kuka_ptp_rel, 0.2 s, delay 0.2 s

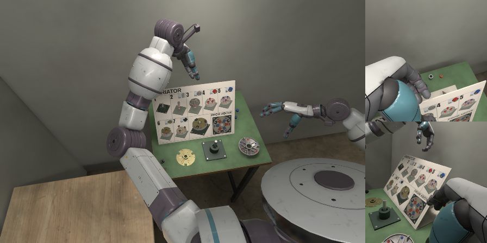R joints 49 74 -19 125 107 -47 -3, 569 -223 181, -8 50 -86, 74 60 28, 119, tips 21 -14 152, 30 130 154, 6 130 154. L joints 104 32 -41 85 78 -109 59, 782 126 344, -44 -42 -80, -87 -1 49, 36, tips 21 -30 153, 30 -86 155, 6 -86 155. Torso joints 426. Base. Camera 45 285 1029, 58 -8 -81, -14 -99 0

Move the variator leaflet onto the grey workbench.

R: PTP_REL {A1 0.08, A2 -0.04, A3 0.00, A4 -0.06, A5 0.03, A6 -0.07, A7 -0.01}
L: PTP_REL {A1 0.46, A2 1.64, A3 -3.98, A4 -0.55, A5 1.61, A6 3.74, A7 -0.86}
L: GRIP(32.1)
L: SET_thumb({thumb_x -0.8, thumb_y 4.2, thumb_z 1.0})
L: SET_index({index_x 0.0, index_y -2.5, index_z 1.0})
L: SET_middle({middle_x 0.0, middle_y -0.5, middle_z 1.0})
